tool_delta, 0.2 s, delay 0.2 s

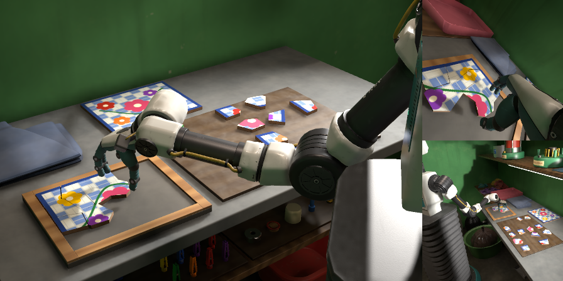R -204 694 1066, -10 99 7, -82 -12 56, 64, tips 15 5 124, 24 85 125, 6 85 126, -10 42 58, -22 41 53. Base. Camera 1599, 0 49 87, 100 1 0

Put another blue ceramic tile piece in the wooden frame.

R501502488509500500498t500502500i499500501m500501500r500499506l500499505 B500500500
